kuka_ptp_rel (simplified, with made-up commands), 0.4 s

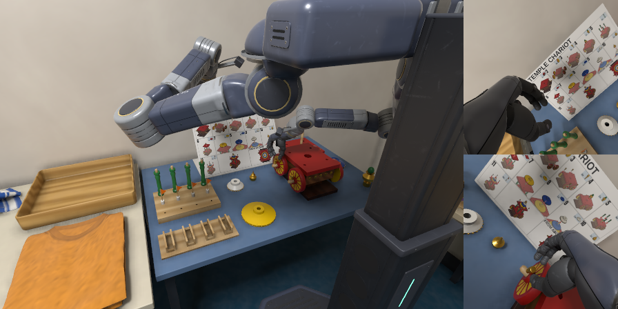R joints 40 42 -97 96 13 -64 50, 473 -50 82, 1 -2 -100, 96 27 0, 24, tips 15 27 124, 24 67 125, 7 66 125, -10 40 64, -21 39 59. L joints 58 75 -71 107 59 -81 33, 511 219 322, 0 0 -100, -99 17 0, 24, tips 15 -27 125, 24 -66 125, 6 -66 125, -10 -41 66, -21 -39 60. Torso joints 659. Base. Camera -343 458 625, 82 -30 -49, -35 -94 -2

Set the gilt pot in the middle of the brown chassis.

R: PTP_REL {A1 12.05, A2 8.00, A3 -4.18, A4 10.10, A5 13.96, A6 3.05, A7 -13.82}
R: GRIP(24.8)
R: SET_ring({ring_x 0.0, ring_y 0.0, ring_z 1.2})
L: PTP_REL {A1 -0.02, A2 0.06, A3 0.06, A4 0.02, A5 0.05, A6 -0.06, A7 0.03}
L: GRIP(24.4)
